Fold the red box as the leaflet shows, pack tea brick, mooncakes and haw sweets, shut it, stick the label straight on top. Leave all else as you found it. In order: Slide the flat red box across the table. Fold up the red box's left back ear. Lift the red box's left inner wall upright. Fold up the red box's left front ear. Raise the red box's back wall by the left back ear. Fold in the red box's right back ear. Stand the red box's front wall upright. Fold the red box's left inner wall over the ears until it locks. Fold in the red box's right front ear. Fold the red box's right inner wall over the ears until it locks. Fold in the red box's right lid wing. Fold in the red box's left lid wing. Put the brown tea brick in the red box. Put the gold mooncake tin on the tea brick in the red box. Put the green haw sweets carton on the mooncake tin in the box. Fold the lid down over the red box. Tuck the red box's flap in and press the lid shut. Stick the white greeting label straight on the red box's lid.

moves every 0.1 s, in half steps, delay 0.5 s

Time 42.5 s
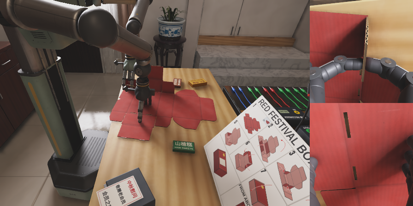C536 R488644432500600501515499599126t500424644i523571647m500571647r477571647e464531375 L468633488499600494515506599000t500512627i523418643m500496627r477418643e485528555

Ri500499500r500499500 L517502495t500490495m500513493
Rm500499500r500499500 L537498491t500490494i500501501m500514492
Ri500500501m500500499r500501500 L549500489t500490495
Rt500504502i500500501m500501500 L553506490
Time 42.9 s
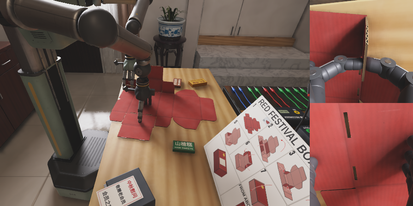C536 R488644432500600501515499599126t500425644i523571647m500571647r477571647e464531375 L468633489500600495515505599000t500512628i523421644m500496627r477422645e485528554

R496534496 L554512492e502498493
R496536496t500503502m500500501 L552518492e503500492
L547524493
L544530493
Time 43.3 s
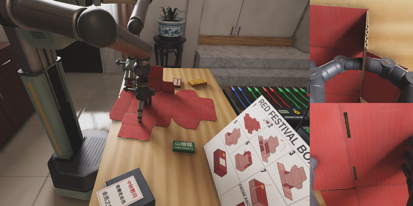C536 R488644432500600501515499599126t500424643i523571646m500571647r477571647e464531375 L473632488500600495515505599000t500512627i523421645m500496628r477422645e485527554

Rr500499500 L540536494
R496534496t500505502m500499500 L534538494t500493496m500512492
Ri500499500 L520524496t500497498m500505497
L507506496t500501500m500501500
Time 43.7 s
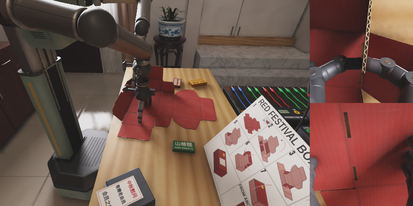C536 R488644432500600501515499599126t500425644i523571647m500571647r477571647e464531375 L482634486500600495515505599000t500511627i523422645m500495628r477422645e486526553

L501496499m500499500
L500494500m500500499
Rt500504501 L499494501m500500499
L497492500t500501500m500499500
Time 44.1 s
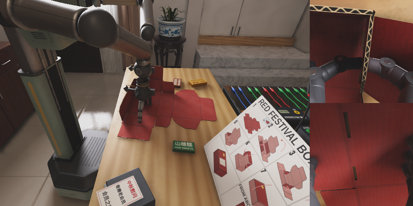C536 R488644432500600501515499599126t500424644i523571647m500571647r477571647e464531375 L490641485499600495515505599000t500511627i523422645m500495629r477422645e486530551

Ri500500501 L494486500t500505500m500495500
Rt500504502r500500501 L493480501t500503500i500492496m500495501r500492496
L496476501t500505501i500487493m500493501r500488494
R496534496497500500500 L500472500t500502501i500483490m500496502r500486492
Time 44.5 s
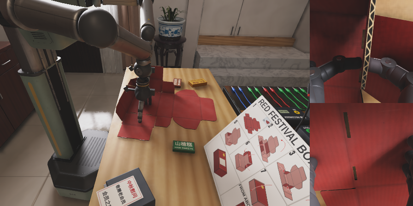C536 R488644432500600501515499599126t500424644i523571647m500571647r477571646e464531375 L489640485500600495515505599001t500512627i523422645m500494628r477422645e486530551

L518464500t500505501i500485489m500494501r500487492
L538458498t500502501m500498501r500488492e500466503
L563464495499500501500t500505501i500492494m500495501r500491493e500470494
L580476494497500503500t500502500m500498500r500494495e502482493
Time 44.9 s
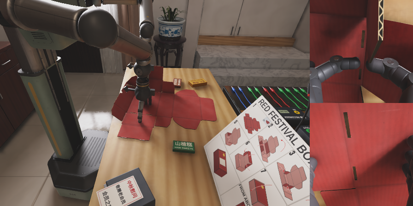C536 R488644432500600501515499599126t500424643i523571647m500571647r477571647e464531375 L488636486500600495515505599007t500515628i523419644m500490629r477419643e486528552

L593488493496500501500t500505500i500496497m500495500e504494486
L600498492494500500500t500501500m500499500e506500476
L585512494t500504500m500496500
L565524495497500500500t500502500m500499500r500496496
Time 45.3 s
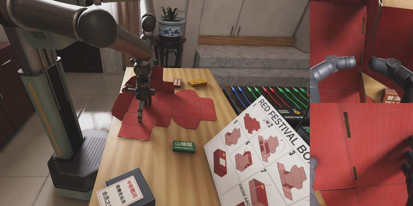C536 R488644432500600501515499599126t500424644i523571647m500571647r477571647e464531375 L494627485500600495515505599016t500519629i523403633m500485630r477402633e486523553

L539536495500500500500t500505500m500495500
L521542497t500500501m500499500
L509532495503500497500t500498501
L503512492503500497500r500496497
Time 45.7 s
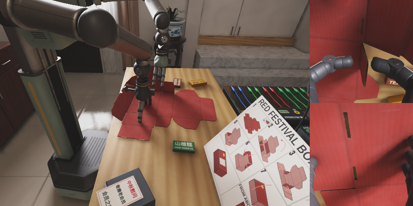C536 R488644432500600501515499599126t500424644i523571647m500571647r477571647e464531374 L514625484499600491515509598022t500522628i523398629m500481630r477401632e487520550

L499502490504500499500t500498500
L499502490t500497498i500502501m500504498r500498498
L499502490503500500500t500499500i500500499m500501500r500498498
L499502490503500500500t500496500i500499499m500504500r500499499
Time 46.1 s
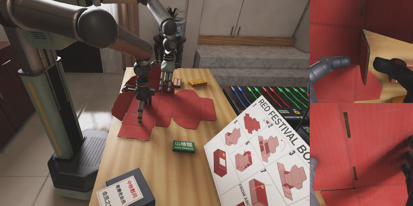C536 R488644432500600501515499599126t500424644i523571647m500571647r477571647e464531374 L521633483498600491515509599028t500525629i523397629m500478631r477401632e488525544

Li500498499m500504501
Lt500496500
Lt500496500m500505500
L501500501m500505500
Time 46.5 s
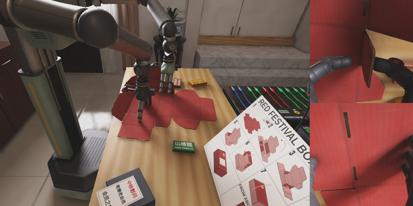C536 R488644432500600501515499599126t500424644i523571647m500571647r477571647e464531375 L521634481499600494515506599023t500522628i523399630m500480630r477399630e488526541

Lt500497500m500505500
Lt500496500m500505500
Lt500496500m500505500
Lt500496500m500505500
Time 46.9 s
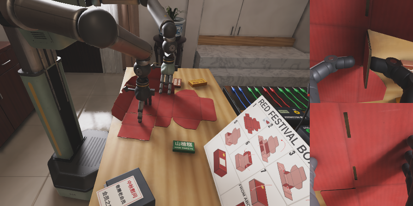C536 R488644432500600501515499599126t500424644i523571647m500571647r477571647e464531375 L521634480500600495515505599016t500519629i523397628m500484630r477398629e489526539

Lt500496499m500505500
Lt500495499m500504500
Lt500500499m500501499
Lt500496497i500502502m500507495r500503502
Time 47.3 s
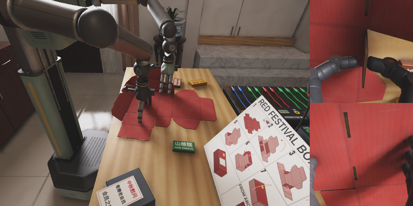C536 R488644432500600501515499599126t500424644i523571647m500571647r477571647e464531374 L521634481500600495515505599007t500515629i523397629m500490630r477398629e489526539

L499500501t500493494i500505504m500513490r500506505
L481496503500500497500t500490493i500508506m500516488r500506505
L461490505499500493500i500507505m500515490r500506505
L450492507499500493500t500490494i500506505r500506505
L446500508499500493500i500507504r500507505e495492531
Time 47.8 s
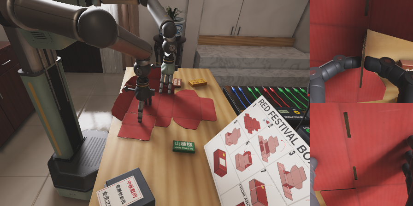C536 R488644432500600501515499599126t500424644i523571647m500571647r477571647e464531374 L521634481500600495515505599000t500512629i523397629m500494631r477398629e489526539

L444510507499500493500i500507504r500507504
L444520507500500494500i500507504m500516489r500507504
L450530507500500494500i500507504r500507504
L454536506499502493500i500507504r500507504
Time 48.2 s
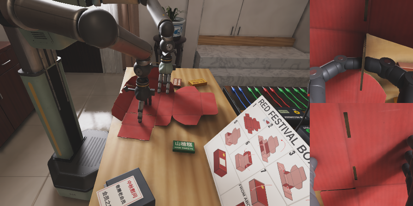C536 R488644432500600501515499599126t500424644i523571647m500571647r477571647e464531374 L518633481502600494515505599000t500511628i523405635m500496629r477404634e488525543

L461542505498502494500i500507504r500507504
L467546505499500496500i500506503
L479534503500500497500
hold
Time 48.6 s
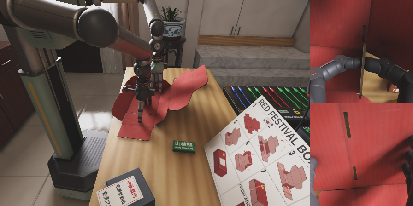C536 R488644432500600501515499599126t500424644i523571647m500571647r477571647e464531375 L507634483509599494515505599000t500511628i523412640m500495630r477412640e487525549

hold
hold
L494512500505500503500
L494518500512500505500
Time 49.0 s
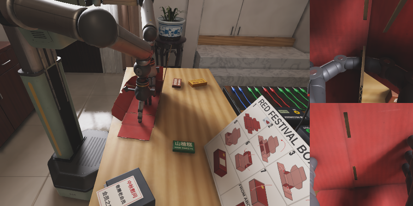C536 R488644432500600501515499599126t500424644i523571647m500571647r477571647e464531375 L500641484514599492515506599000t500511628i523420644m500495630r477419644e486531551

L493522501517500507500
L493524501517500507500
L491526502518500505500
L491526502522500504500
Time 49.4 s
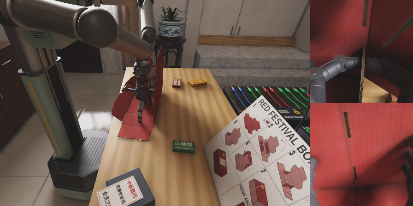C536 R488644432500600501515499599126t500424644i523571647m500571647r477571647e464531375 L499643484515599493515505599000t500511628i523422645m500495630r477421645e486531551

L490528501527500503500
L490530501528500502500
L490532501525500502500
hold
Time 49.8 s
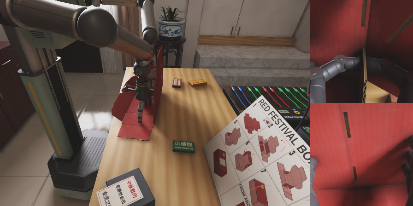C536 R488644432500600501515499599126t500424644i523571647m500571647r477571647e464531375 L499643484511599499514499599000t500511628i523419643m500495629r477421645e487531546

hold
R493490493
R490446485t500507502i500498500m500498500r500499500 L489532502
R490414477t500508503i500496501m500497501r500497501e485440468 L487530501
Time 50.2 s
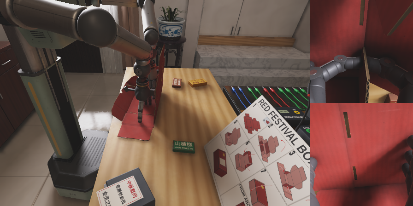C536 R488644432500600501515499599126t500424644i523571647m500571647r477571647e464531375 L499642485507600506514493599000t500511628i523417642m500495630r477420644e488531541

R487410464t500501500i500500499m500501500r500500499e477434459 L489526499
R482424441t500498499i500502499
R481442424501502501500
R486462427507520507500
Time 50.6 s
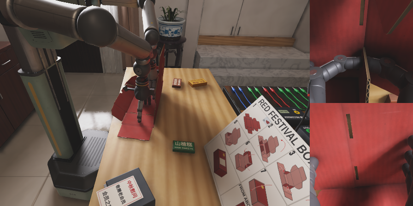C536 R488641431500600500515500599126t500426645i523571647m500571647r477571647e464530374 L499642485506600505514494599000t500511628i523417642m500495630r477419644e488531541

R493478444515540514500t500499500
R498492459520556520500 L489528502
R501500465523566523500
R502502466524568521500e452522455
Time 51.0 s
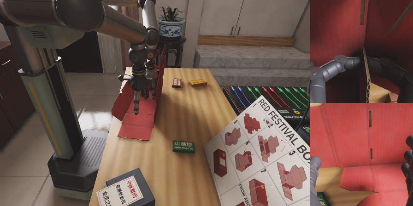C536 R485623421500600500515500599124t500429645i523570647m500571647r477570647e458518364 L499642484506600507514493599000t500511628i523418643m500495630r477420644e488531540

R499502466524568521500e449522457
R498502467524568521500e446524457
R499502466524568521500
R499502469524568521500
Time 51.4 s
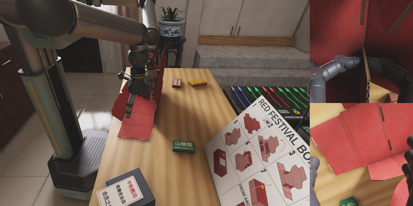C536 R483619410492599513547492588126t500427645i523571647m500571647r477571646e446518350 L499642484506600507514492599000t500511628i523418643m500495630r477420645e488531540

R499502469524566521500
R498502467526566520500
R499502469526568520500
R501504477530560522500
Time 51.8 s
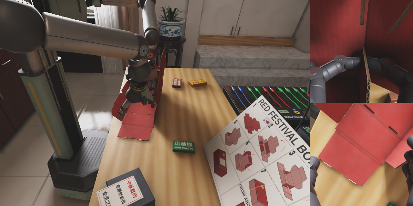C536 R483619403489592537586490550126t500427645i523571647m500571647r477571646e434523340 L499642484506600507514492599000t500511628i523418643m500495630r477420645e488531540

R508508491537548518500
R521516511546530513500
R530522527556516506500 L489528502
R532526536561508502500e530558522
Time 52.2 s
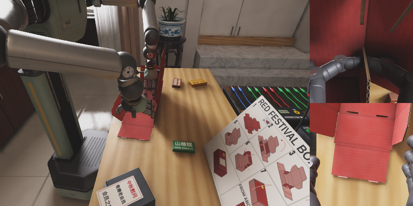C536 R483619397499583556600501500126t500427645i523571647m500571647r477571646e420529333 L499642484506600507514492599000t500511628i523418643m500495630r477420645e488531540

R529526539557508501500
R512514553537504499500
R490504567517502498500
R468500560 L489526502
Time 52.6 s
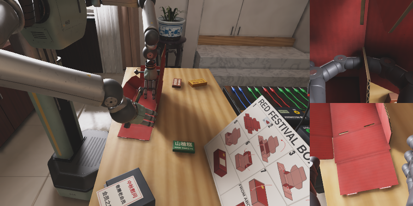C536 R486621397510562577594518473126t500427645i523571647m500571647r477571646e411535330 L499642484506600507514492599000t500511628i523418643m500495630r477420645e488531540

R450500547503502500500
R442500543
R446500545
R467500529r500498501
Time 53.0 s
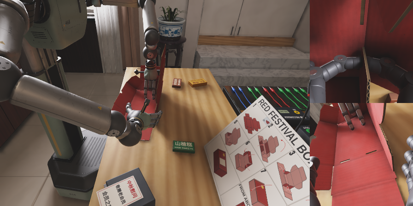C536 R491625408514533593593528477126t500427645i523571647m500571647r477571646e416548334 L499642484506600507514492599000t500511628i523418643m500495630r477420645e488531540

R488500511m500498500
R499500501m500497501
Rm500496501
Rm500496501
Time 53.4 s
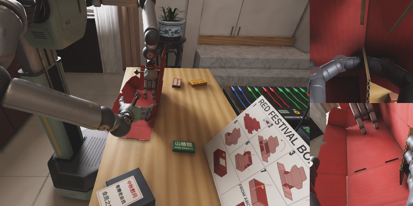C536 R480625418515531594593528476126t500427645i523571647m500572647r477572646e410550333 L499642484506600507514492599000t500511628i523418643m500495630r477420645e488531540

Rm500495501
R499502501
hold
hold
Rm500496502
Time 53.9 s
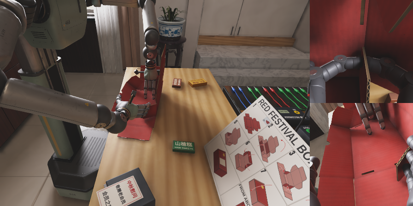C536 R478625421515531594593528476126t500427645i523571647m500573646r477571646e408550332 L499642484506600507514492599000t500511628i523418643m500495630r477420645e488531540

hold
hold
hold
R492504536499496493500m500497501
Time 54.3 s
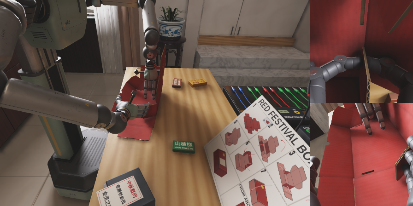C536 R478625421515531594593528476126t500427645i523571647m500571646r477571647e408550332 L499642484506600507514492599000t500511628i523418643m500495630r477420645e488531540

R487510570498494486500e525516513
R498516576497492476500m500498501
R515518562496490469500
R530518546495488467500m500499500
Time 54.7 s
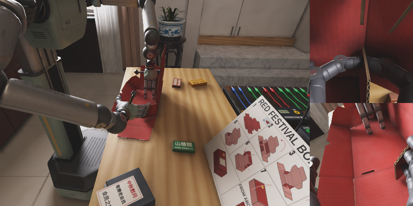C536 R478625421515531594593528476125t500427645i523571647m500570647r477571647e408550332 L499642484506600507514492599000t500511628i523418643m500495630r477420645e488531540

R535514530495488470500
R507490505497492479500m500502499
R470466481501496486500
R441458467508498488500m500503499r500501500
